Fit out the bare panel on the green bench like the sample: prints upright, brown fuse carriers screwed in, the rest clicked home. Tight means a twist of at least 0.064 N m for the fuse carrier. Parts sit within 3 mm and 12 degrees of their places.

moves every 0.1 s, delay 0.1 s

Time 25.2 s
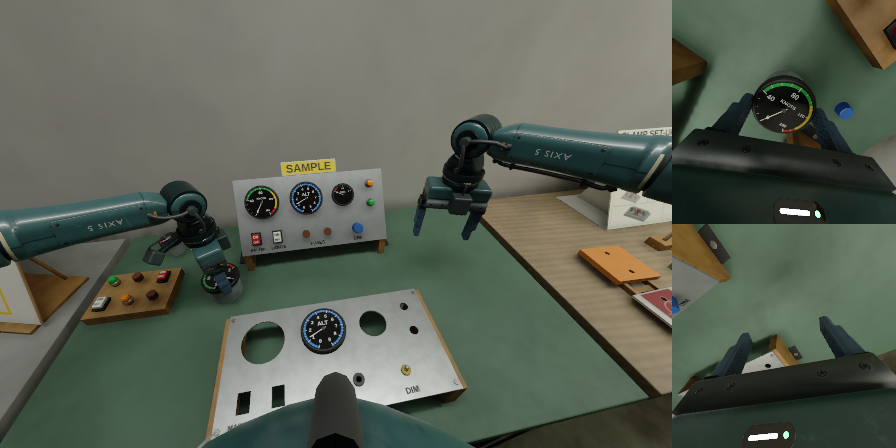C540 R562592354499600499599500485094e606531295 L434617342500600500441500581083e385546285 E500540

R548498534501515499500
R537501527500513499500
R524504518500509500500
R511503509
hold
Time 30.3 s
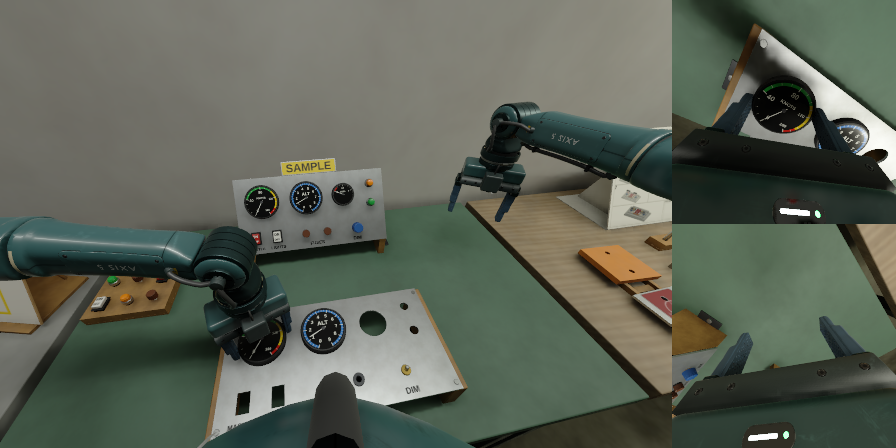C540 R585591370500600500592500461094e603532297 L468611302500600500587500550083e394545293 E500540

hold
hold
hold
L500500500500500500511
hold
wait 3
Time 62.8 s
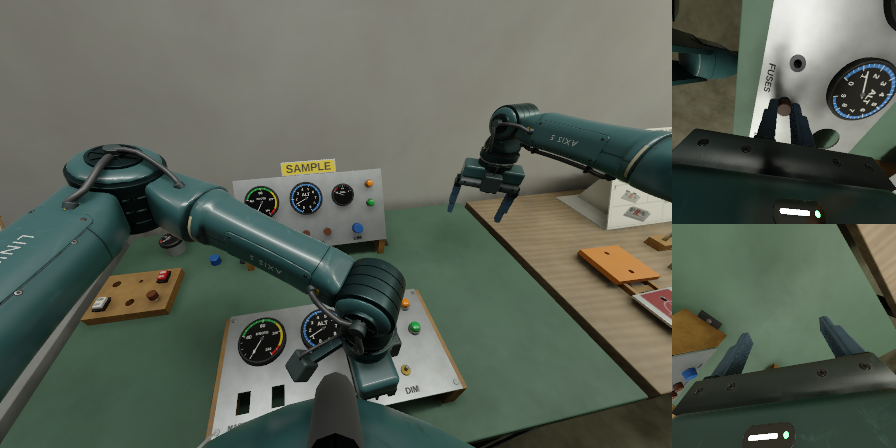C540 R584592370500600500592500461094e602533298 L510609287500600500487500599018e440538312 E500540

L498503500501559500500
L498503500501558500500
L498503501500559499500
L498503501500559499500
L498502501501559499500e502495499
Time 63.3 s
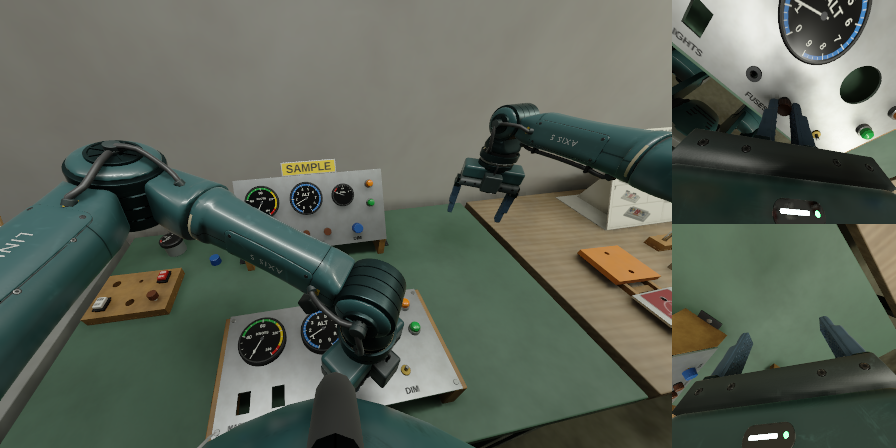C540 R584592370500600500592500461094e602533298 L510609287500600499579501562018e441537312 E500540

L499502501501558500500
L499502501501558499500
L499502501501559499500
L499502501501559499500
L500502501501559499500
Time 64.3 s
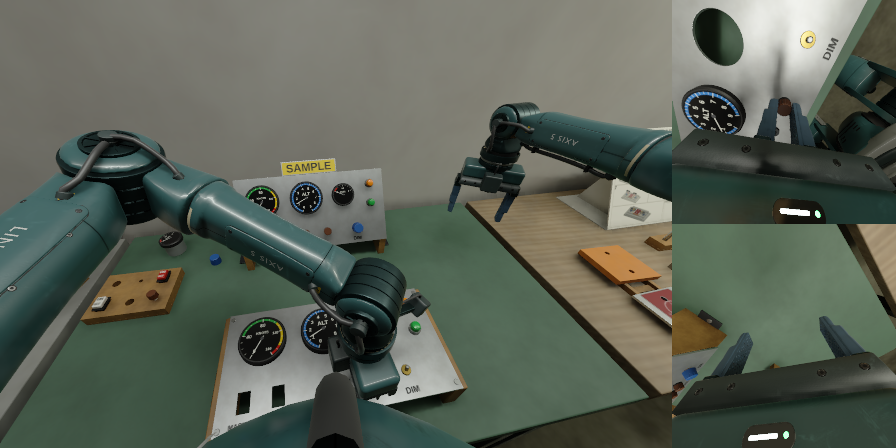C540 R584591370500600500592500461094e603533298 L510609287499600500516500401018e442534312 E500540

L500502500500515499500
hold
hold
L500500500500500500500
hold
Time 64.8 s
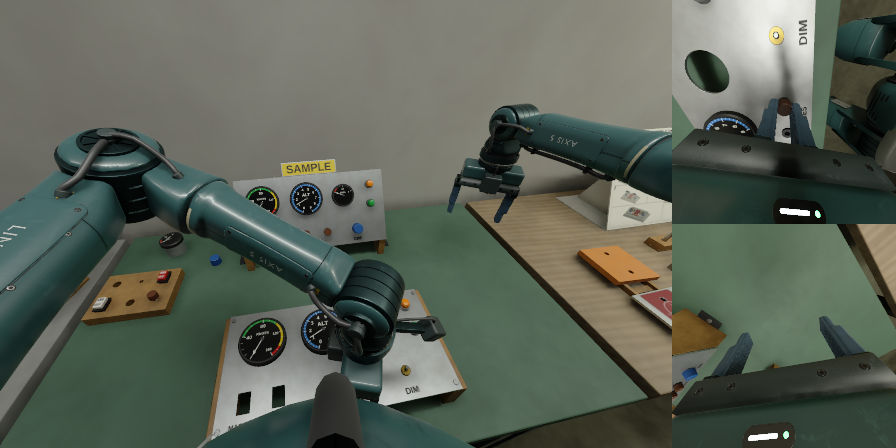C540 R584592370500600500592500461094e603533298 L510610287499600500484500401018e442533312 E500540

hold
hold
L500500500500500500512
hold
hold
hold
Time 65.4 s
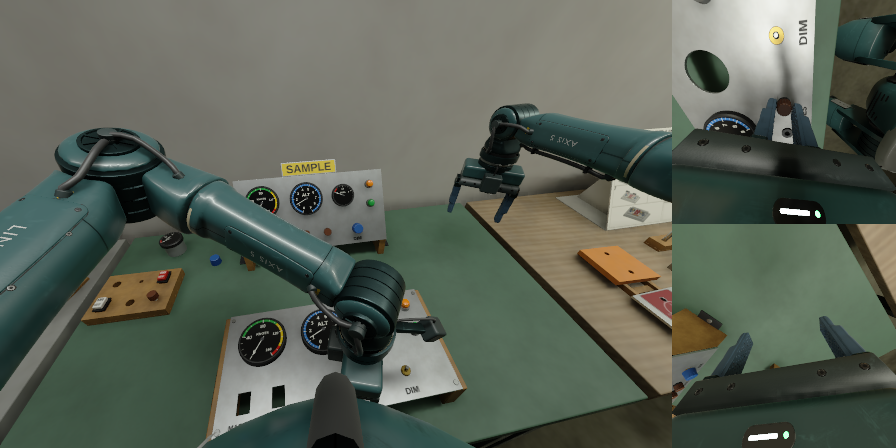C540 R584592370500600500592500461094e603533298 L510610287499600500484500401027e442533311 E500540

L500500500500499500500
L500501500500482500500
L500501500499460500500
L500501500499446500500
L500501500500443500500
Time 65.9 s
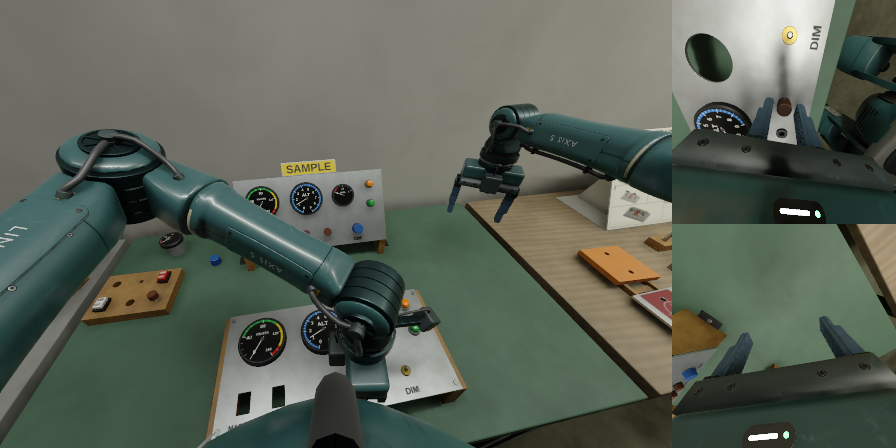C540 R584592370500600500592500461094e603533298 L510610287499600500511500401030e441534312 E500540

L500500500500443501500
L500500500499443501500e500500500
L501500500499443500500
L500500500500443500500
L500500500500442501500
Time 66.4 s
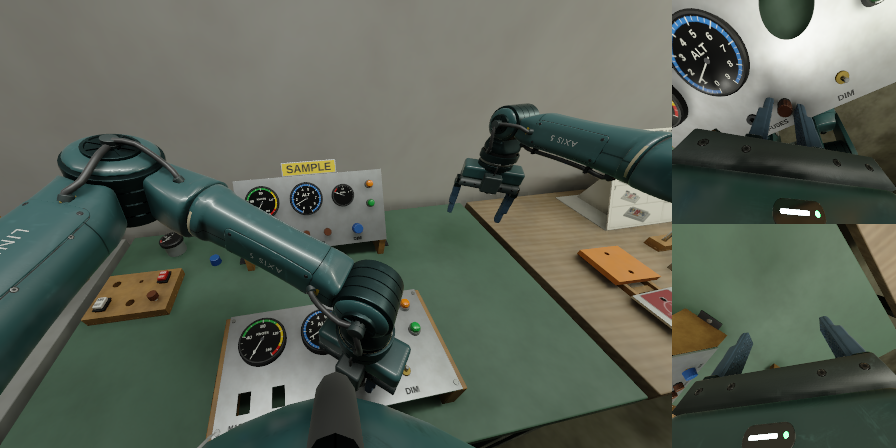C540 R584592370500600500592500461094e603533298 L510610287500600499590500456030e441535312 E500540

L500500500499443501500
L501500500499443501500
L500500500500443501500e501500500
L500500500500443501500
L500500500500443500500
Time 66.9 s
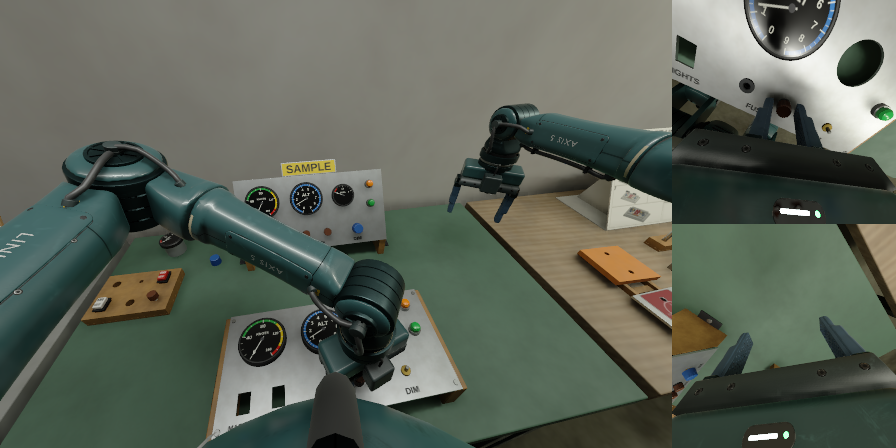C540 R584592370500600500592500461094e603533298 L510610287499600500584501555030e441537312 E500540

L500500500500443500500
L499500500500443500500
L500500500499443501500
L500500500499443501500e500502500
L500500500500443501500
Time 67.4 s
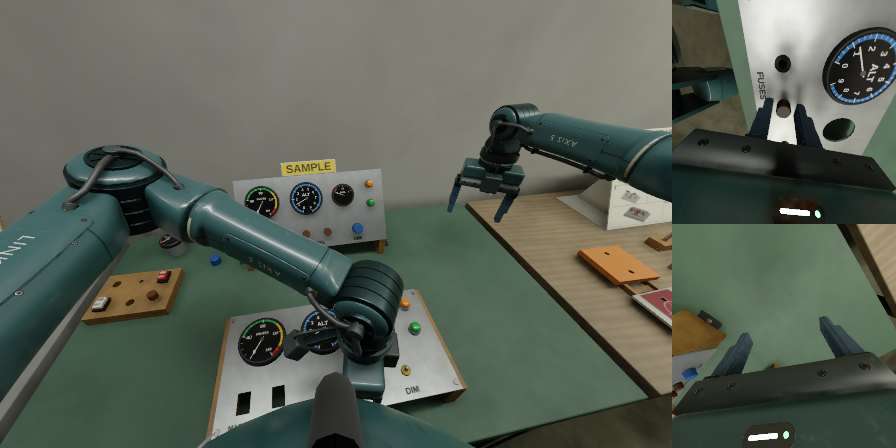C540 R584592370500600500592500461094e603533298 L510610287500600500498500600030e440538312 E500540

L500500500500444500500
L500501500500462500500
L500500500500483500500
L500500500
L500500500500500500470
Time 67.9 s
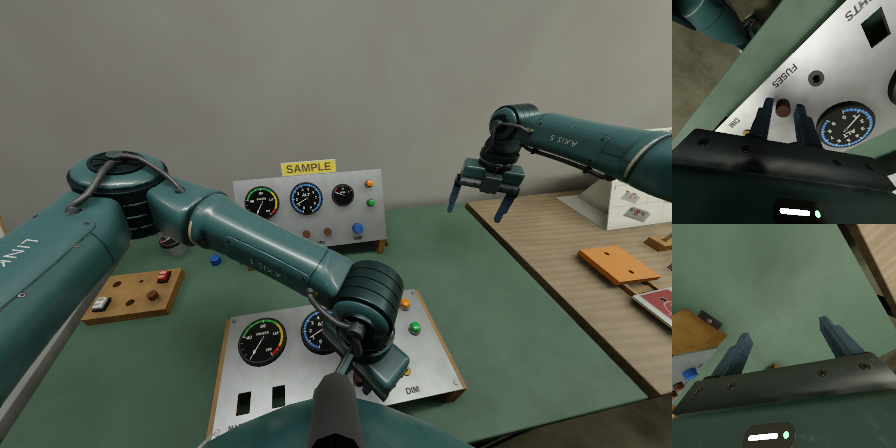C540 R584592370500600500592500461094e603533298 L510610287500600500430500571030e440540312 E500540

hold
L500500500
hold
hold
hold
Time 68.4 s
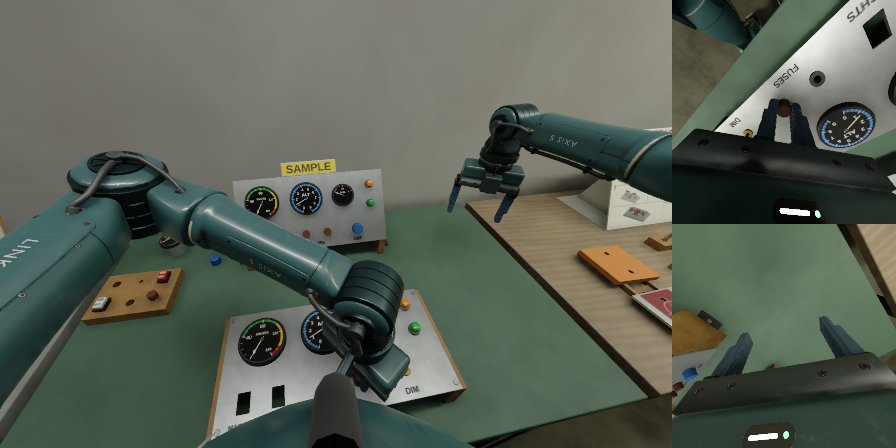C540 R584592370500600500592500461094e603533298 L510610287500600500430500571018e440540312 E500540

L499500500500508500500
L499500500500518500500
L499501500500533500500
L499500500500545500500
L499500500501552500500
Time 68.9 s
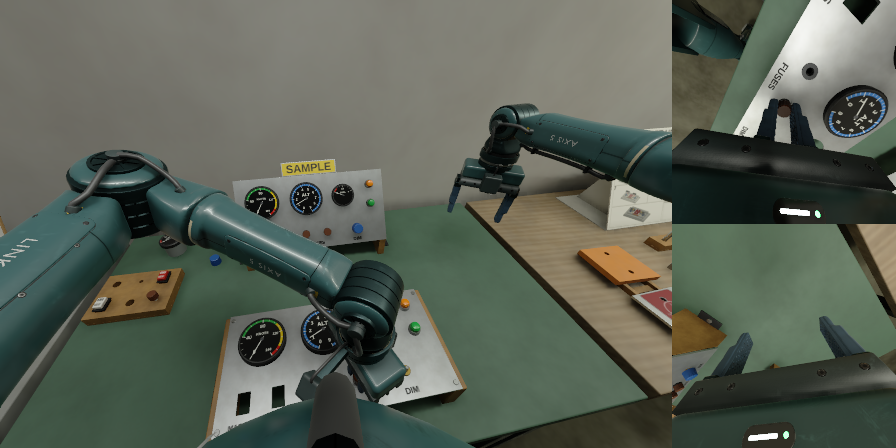C540 R584592370500600500592500461094e602533298 L510610287500600499457500590018e440539312 E500540

L499500500501554499500
L500500500500555499500e501493500
L500500500500555499500
L500500500501554499500
L499500500501554499500
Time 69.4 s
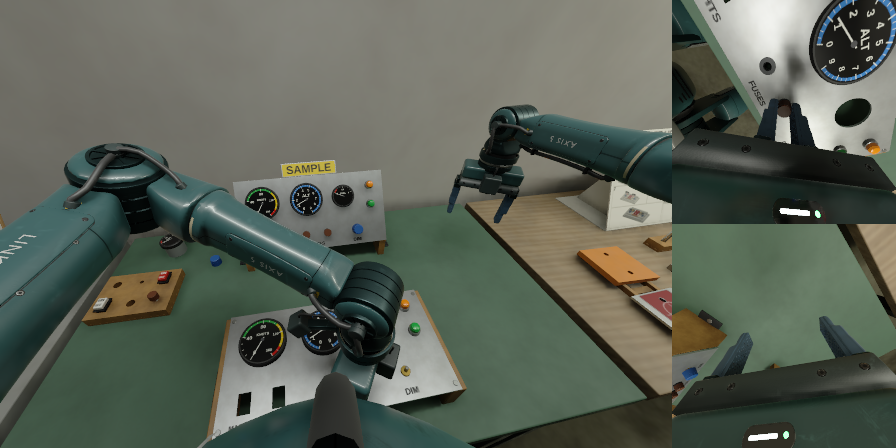C540 R584592370500600500592500461094e603533298 L510611287500600499549501587018e441538312 E500540

L499500500501554500500
L500500500500554500500
L499500500500554500500
L499500500500554499500
L499500500501554499500
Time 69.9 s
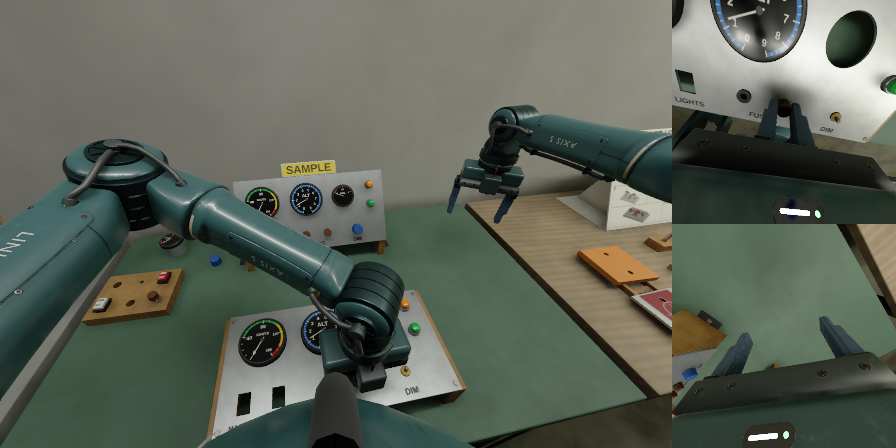C540 R584592370500600500592500461094e602533298 L510611287499600500600501510017e441536312 E500540

L499500500501554499500
L499500500500554499500
L499500500500554499500
L499499500500554499500
L499499500500552499500
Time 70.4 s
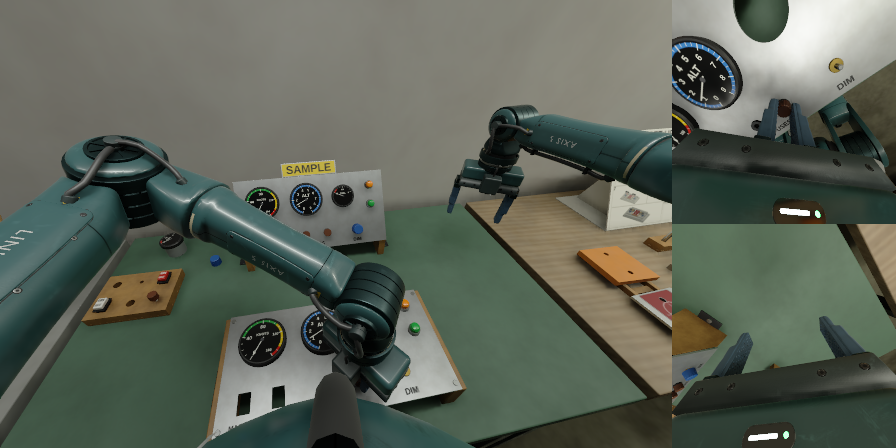C540 R584592370500600500592500461094e602533298 L510611287499600500564500423018e442535312 E500540

L499499500500543499500
L499499500500533499500
L499499500500519500500
hold
hold
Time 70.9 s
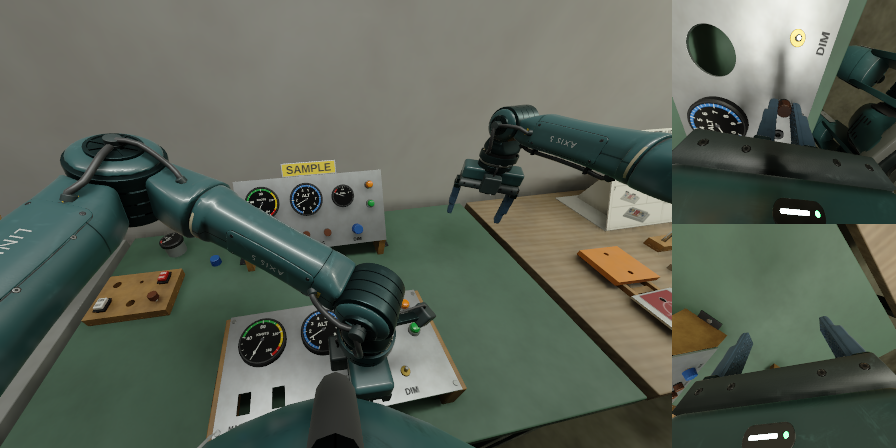C540 R584592370500600500592500461094e602533298 L510611287499600500511500401018e442535312 E500540

hold
L499499500499500500514
hold
hold
hold
hold
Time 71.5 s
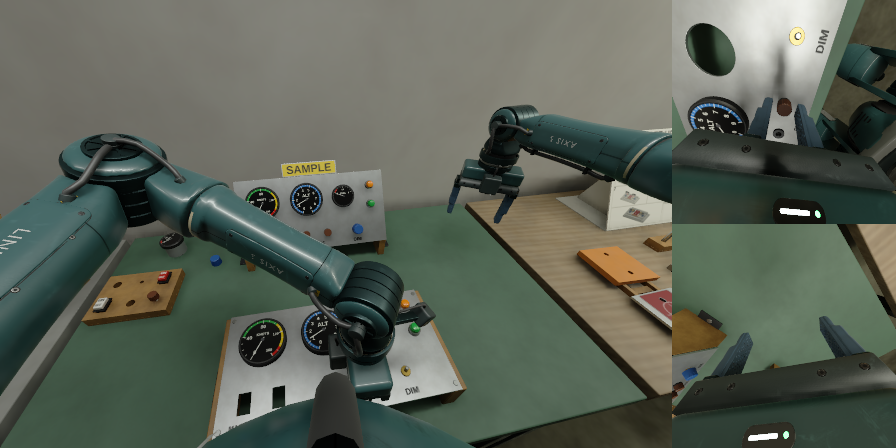C540 R584592370500600500592500461094e603533298 L510611287499600499511499401032e442535312 E500540

hold
L500493500
L500484500
L500474500
L500469500
L500472500
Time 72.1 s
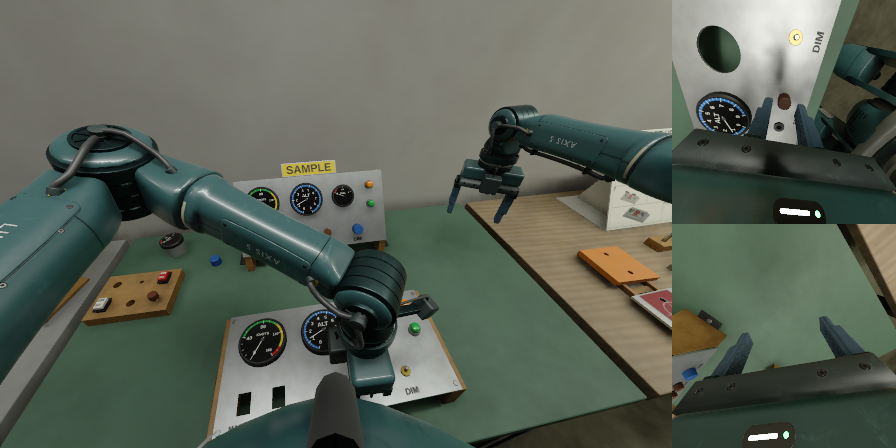C540 R584592370500600500592500461094e603533298 L510605287499600499511499401032e441532311 E500540

L500480500
L500489500501500500500
hold
L500499500500500500500
hold
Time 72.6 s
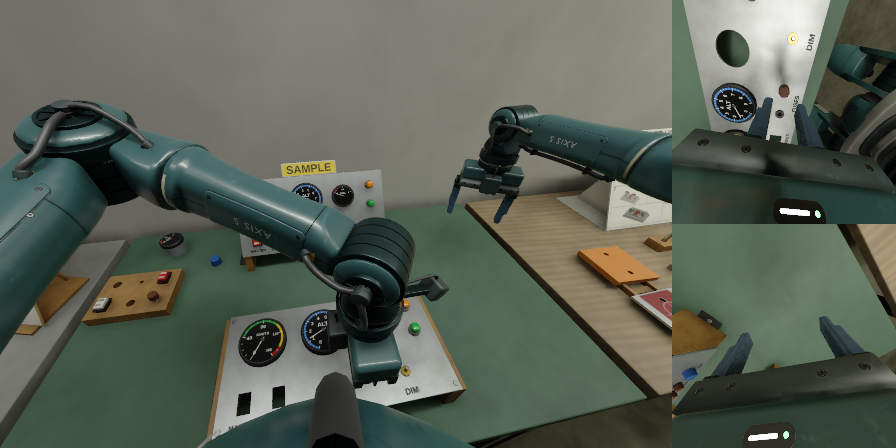C540 R584592370500600500592500461094e603533298 L510596287500600500511500401032e439527310 E500540

hold
hold
B497503494
B492509484
B486516472
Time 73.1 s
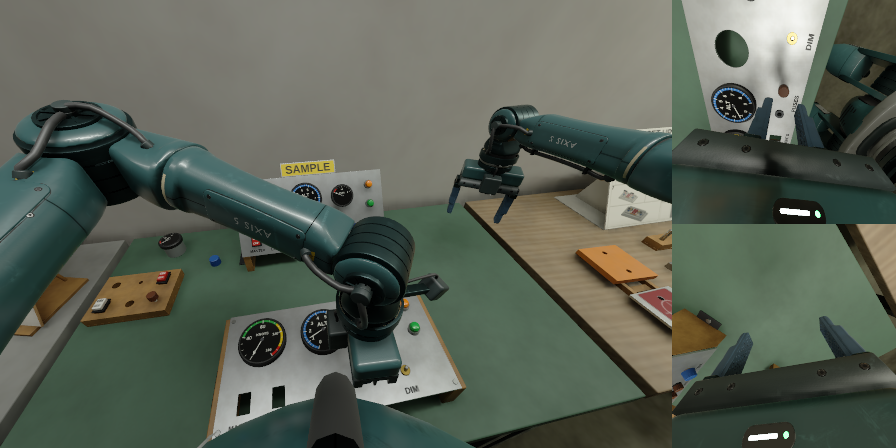C540 R584593370500600499592500461094e602533298 L510596287499600499511500401032e439527310 E500540

B481522462
B476528453
B473532446
B471536440
B469538436
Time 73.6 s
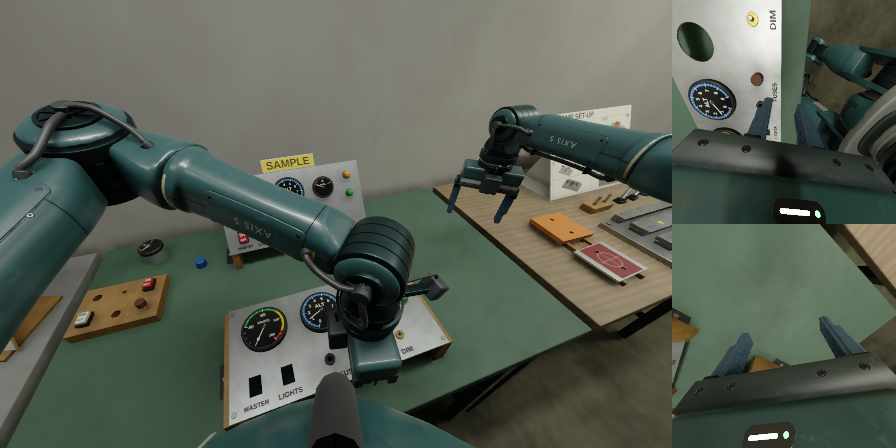C540 R584592370500600500592500461094e602533301 L510595287499600500511500401032e439527311 E500540

B468539435
B469538436
B471536439
L500501501 B474532444
B476528451
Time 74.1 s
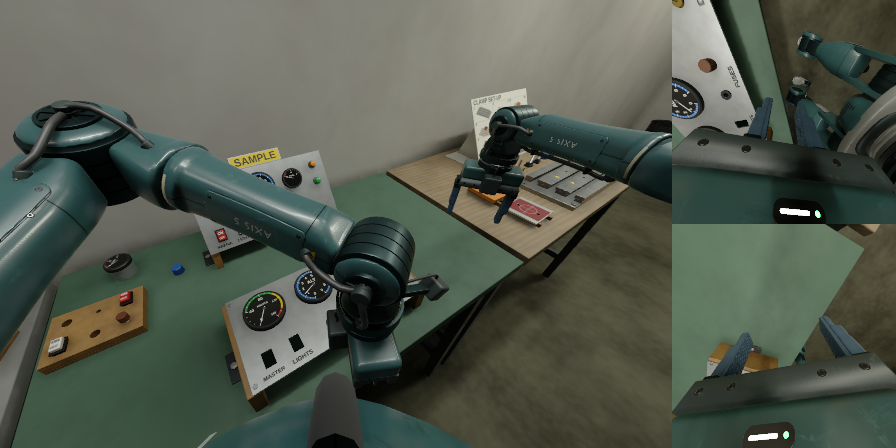C540 R584592370500600500592500461094e603533301 L510595287499600500511500401032e439527311 E500540

B481523461
B485517470
B491510482
hold
hold
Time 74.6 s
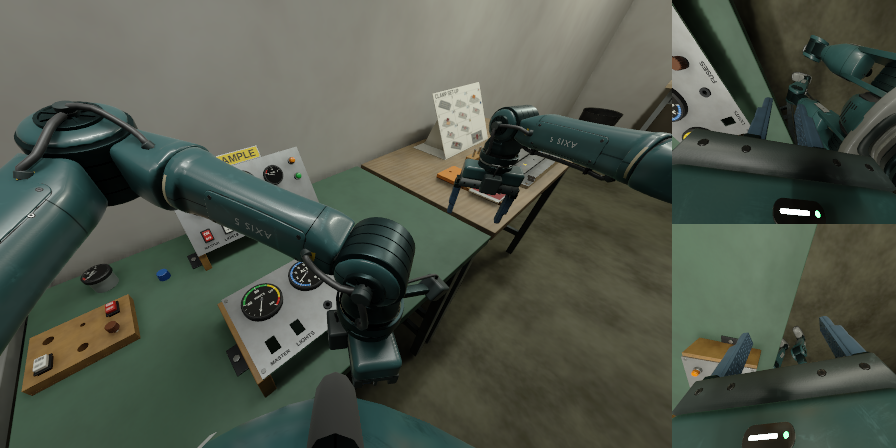C540 R584592370500600500592500461094e603533298 L510596287500600500511500401032e440527311 E500540

hold
hold
hold
L489501503500494500540
L475502508500486500540
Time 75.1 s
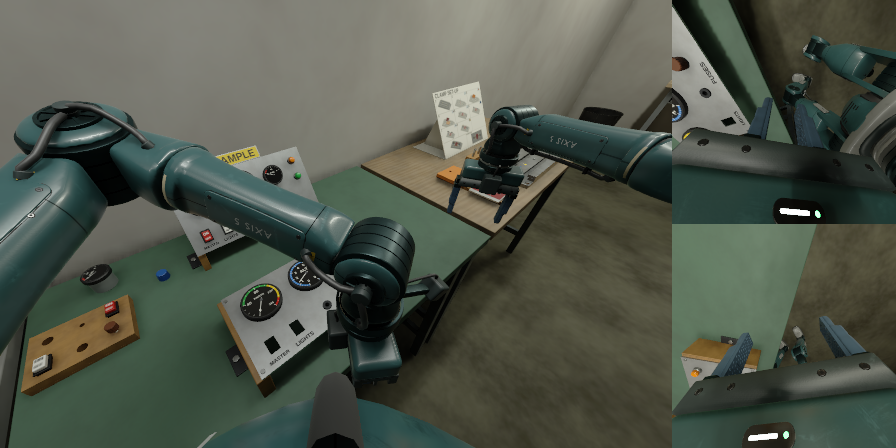C540 R584592370500600500592500461094e603533298 L510596287500600500511500401033e439527311 E500540

L458502514500477500537
L445503519500471500500
L438504521500469500500
L435504522500468501500e431501470
L434504522500467501500e433500462
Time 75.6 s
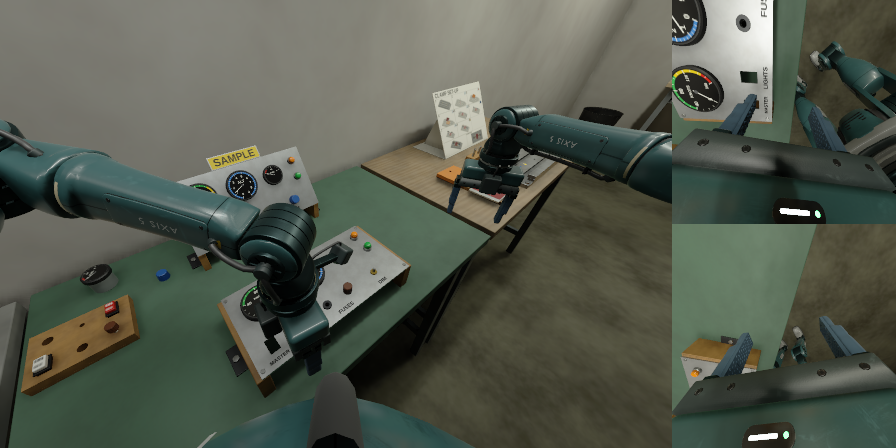C540 R584592370500600500592500461094e603533298 L484597296500600500554500416074e414528305 E500540

L434505523500467501500
L434505523500467501500
L435505523500468501500
L435505524500468500500
L435506524500468500500
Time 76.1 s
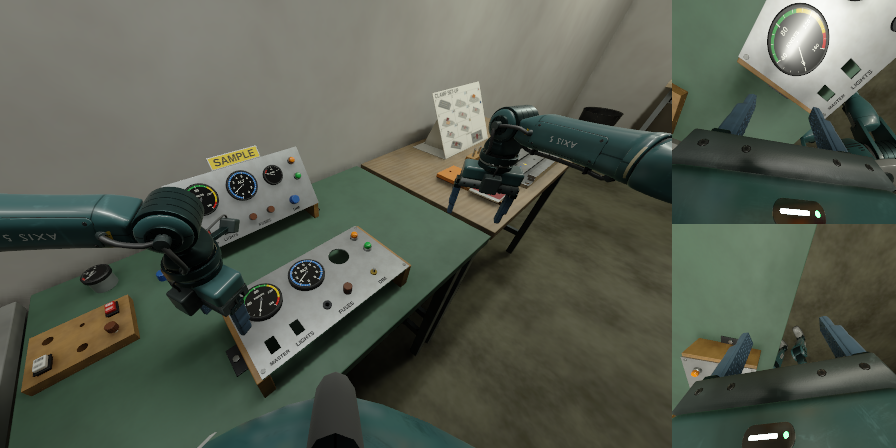C540 R584592370500600500592500461094e603533298 L451599308500600500592500460074e383531282 E500540

L434506524500468501500e476508459
L434506524500468501500e483504465
L435505525500468501500
L435506525500468501500
L434507525500467501500
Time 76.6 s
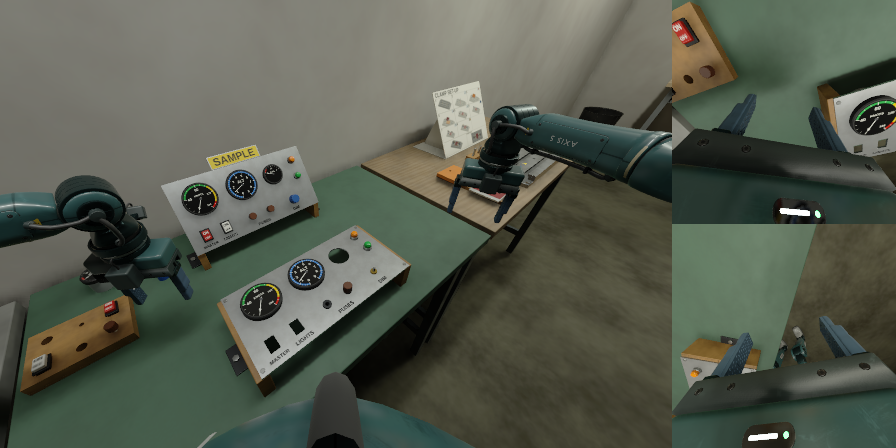C540 R584592370500600500592500461094e603533298 L416602320501600500598499518074e371535262 E500540

L435508524500467501500
L435508526500468501500
L436508526500469501500
L437509527500468501500e505500514
L437511527501467501500e508499522
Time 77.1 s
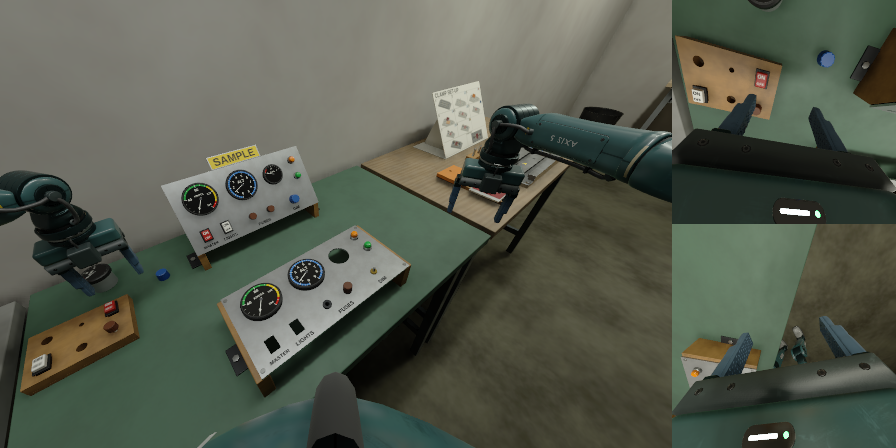C540 R584592370500600500592500461094e603533298 L383606333501600499572500569074e370537259 E500540

L441513527501469501500
L446514526500470501500
L459513523500475501500
L473512519500481501500
L488508512501490501500
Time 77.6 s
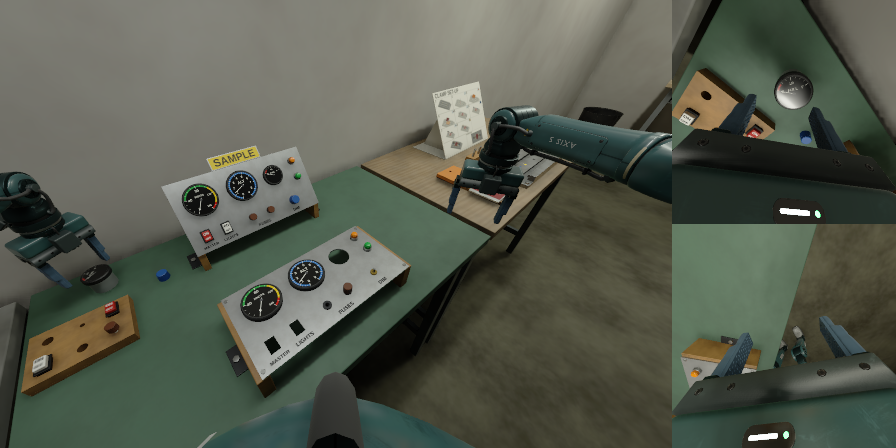C540 R584593370500600500592500461094e603533298 L356613345501600499528500596074e376540273 E500540

L497503506501496501500
hold
hold
hold
hold
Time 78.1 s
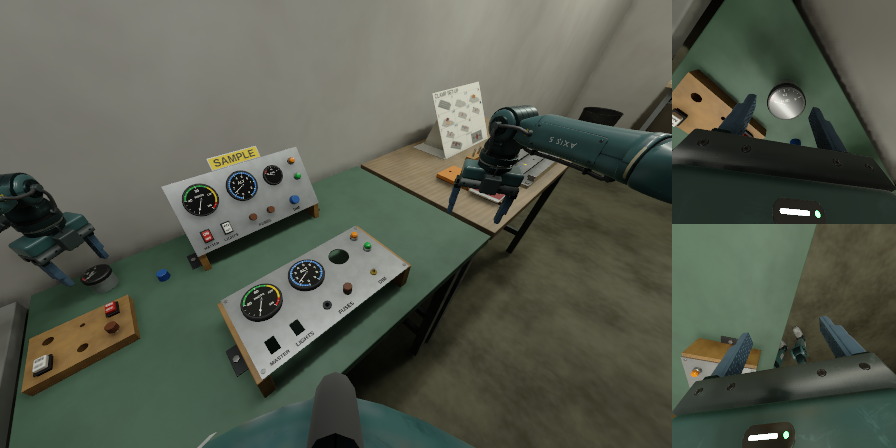C540 R584593370500600500592500461094e603533298 L354614347500600500522500598074e379542278 E500540

hold
L501500501
hold
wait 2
L501506500500500500497
L502512501
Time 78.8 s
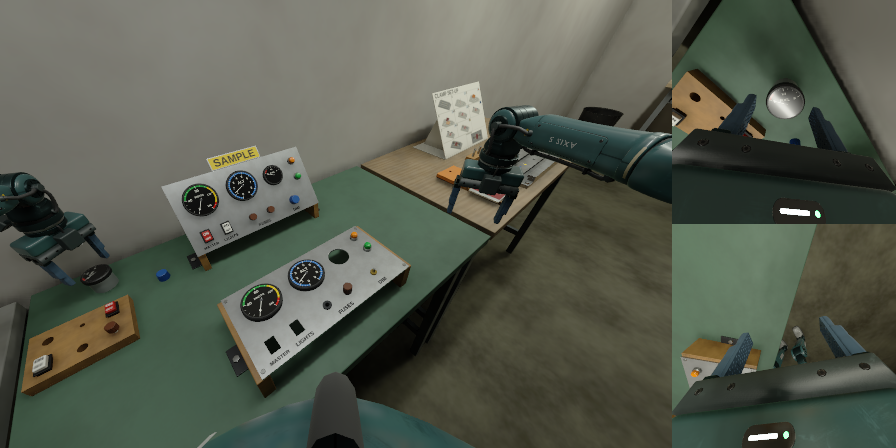C540 R584593370500600500592500461094e603533298 L354614347500600500522500597074e379542278 E500540

L502514502
L501511501
L500507500
L500505500
hold
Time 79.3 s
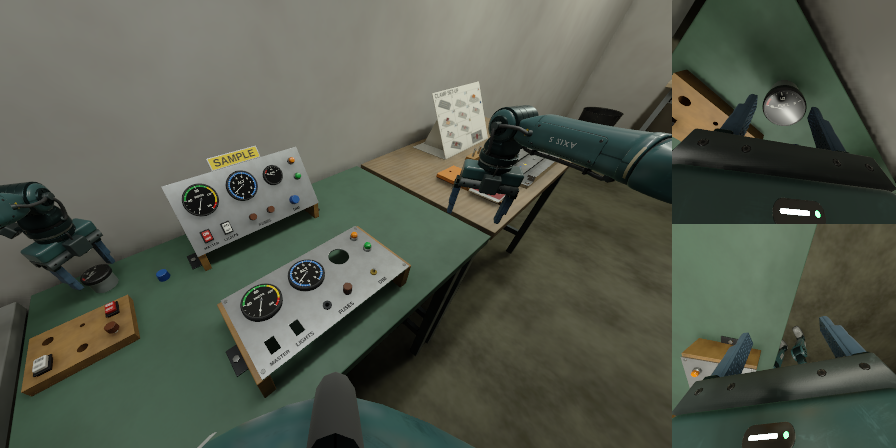C540 R584593370500600500592500461094e603533298 L355620347500600500522500597071e380545279 E500540

hold
L500500500
L500500500500500500460
L500500500500500500460
L500500500500500500460
L500500500500500500460
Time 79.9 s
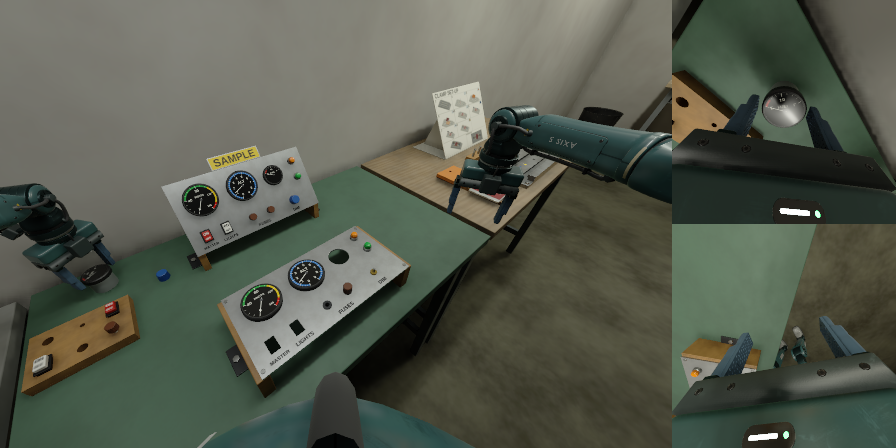C540 R584593370500600500592500461094e603533298 L355620348500600500522500597062e381545279 E500540

L500500500500500500490
L500500500500500500490
L500500500500500500490
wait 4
L500494500
L503488499500501500500
L516484496500503500500
L531484492500505500500
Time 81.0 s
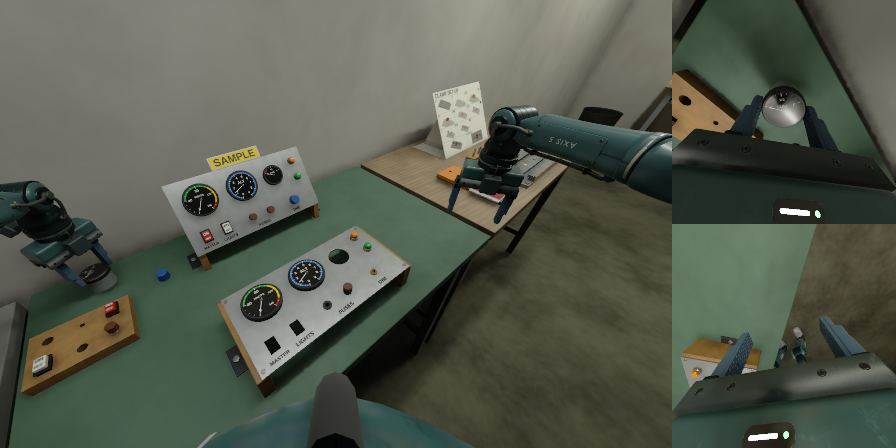C540 R584593370500600500592500461094e603533298 L355618347500600500523500597057e380544278 E500540

L548483492500509499500
L560482495500512499500e493486487
L567481499499513499500e499487497
L567482501499513499500e503490504
L567484503500513499500e507492512
